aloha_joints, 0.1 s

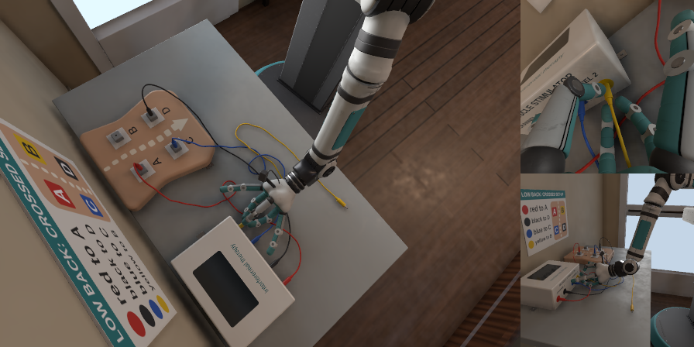R joints -33 78 82 52 -56 163, 731 247 43, 92 -18 -35, -35 6 -94, 21, tips 0 -17 146, 104 -34 137, 11 16 146, -11 16 146, -99 -32 139. Torso joints 760. Base. Camera 834 266 804, -29 -10 -95, -64 76 11
[-0.584, 1.366, 1.431, 0.910, -0.979, 2.852, 0.14, 0.000, -0.017, 0.146, 0.104, -0.034, 0.137, 0.011, 0.016, 0.146, -0.011, 0.016, 0.146, -0.099, -0.032, 0.139, 0.760, 0.000, 0.000, 0.000]

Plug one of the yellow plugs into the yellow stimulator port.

[-0.587, 1.359, 1.443, 0.911, -0.983, 2.856, 0.34, 0.000, -0.034, 0.146, 0.112, -0.037, 0.130, 0.020, 0.028, 0.147, -0.021, 0.029, 0.146, -0.111, -0.036, 0.131, 0.760, 0.000, 0.000, 0.000]
